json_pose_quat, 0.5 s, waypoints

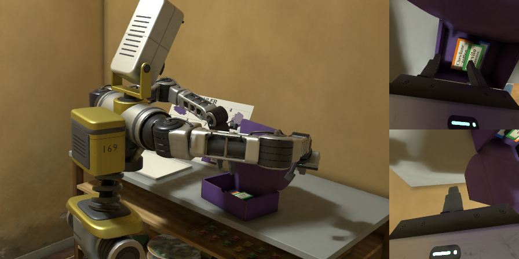R 558 -244 175, 60 44 -67, -59 81 0, 0. L 438 13 119, 26 0 -96, 6 -100 1, 61. Base. Camera -667 -1367 768, 55 79 -28, 83 -56 5
{"right": {"position": [0.558, -0.244, 0.175], "rotation": [0.384, -0.282, 0.870, 0.126], "gripper": 0.000}, "left": {"position": [0.438, 0.013, 0.119], "rotation": [0.002, 0.991, 0.029, 0.133], "gripper": 0.061}, "base": [0.000, 0.000, 0.000]}

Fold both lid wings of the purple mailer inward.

{"right": {"position": [0.559, -0.245, 0.176], "rotation": [0.383, -0.287, 0.869, 0.125]}, "left": {"position": [0.437, 0.125, 0.141], "rotation": [-0.001, 0.991, 0.020, 0.132], "gripper": 0.058}}
